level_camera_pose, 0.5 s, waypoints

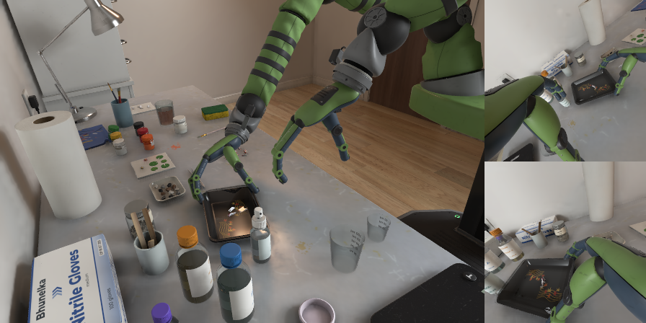R -69 442 632, 15 67 -73, -98 0 -20, 113, tips 15 -26 141, 23 103 144, 6 100 144. L 111 315 527, 0 100 0, 93 0 38, 118, tips 15 27 141, 23 -111 144, 6 -111 144. Camera 464, -4 49 87, 100 8 0
R483611408515567427402500480113t500500500i500500500m500500500 L528579382500600500593500538118t500500500i500500500m500500500

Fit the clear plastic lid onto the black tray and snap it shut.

R488611407487567427402501517095t500511504i499490501m500498500 L533578380500600500592500539118i500499500
